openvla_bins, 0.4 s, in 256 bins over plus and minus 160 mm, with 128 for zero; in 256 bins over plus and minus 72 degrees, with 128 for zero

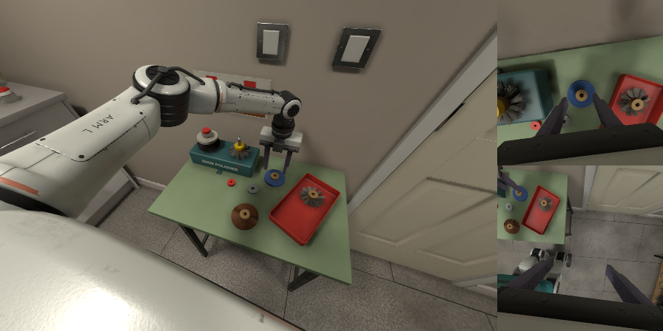R 383 91 151, 0 67 74, 93 28 -25, 128. L 104 9 643, 0 67 74, 95 23 -21, 61. Base. Head 22 48. Camera 546, 0 -67 -74

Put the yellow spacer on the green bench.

128 128 128 128 128 128 255 96 72 92 128 128 128 121 128 128 128 128 128
